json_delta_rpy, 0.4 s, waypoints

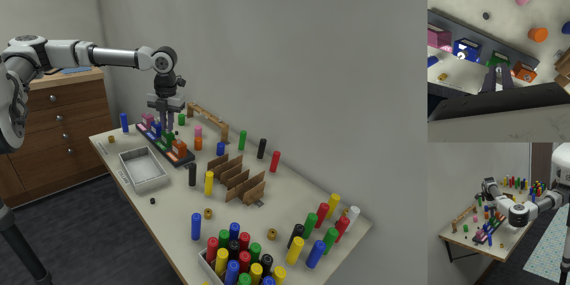R 620 217 91, 0 0 -100, 77 -64 -1, 13. Base. Camera 433 -481 521, 39 73 -56, 90 -43 7

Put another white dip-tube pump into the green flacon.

{"arm": {"grip": 0.30}, "base": {"forward": -0.1, "left": -0.1, "turn_left": 0.0}}
